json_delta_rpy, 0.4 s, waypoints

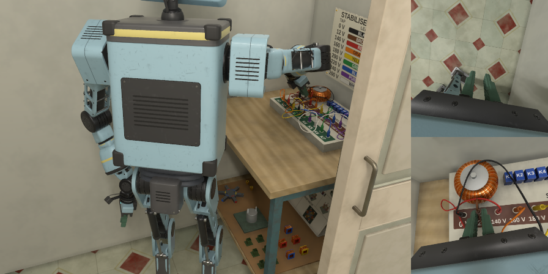R 599 -458 905, 33 -45 -83, -80 -60 1, 11. L 34 288 474, -15 21 -97, 88 47 -4, 20. Base. Camera -1139 -349 1682, 84 18 -52, 20 -98 -2

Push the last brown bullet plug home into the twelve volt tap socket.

{"right": {"position": {"x": 2.6, "y": 2.0, "z": 0.0}, "rotation": {"roll": -0.2, "pitch": -0.1, "yaw": -17.0}, "grip": 0.00}, "base": {"forward": 0.2, "left": 0.1, "turn_left": 0.0}}
